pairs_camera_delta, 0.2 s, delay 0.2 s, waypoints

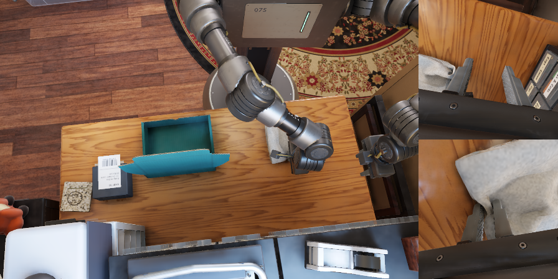R 293 58 1169, -1 1 100, -11 -99 1, 16. L 466 75 986, 3 30 96, 11 95 -30, 46. Base. Camera 1160, -3 -29 -96

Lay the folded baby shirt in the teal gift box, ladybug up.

R: position x=-1 y=-3 z=+3 rotation rx=+1.4 ry=+0.1 rz=-0.1 grip=-6 | L: position x=+0 y=+0 z=+0 | base forward=+0 left=+0 turn_left=+0.0
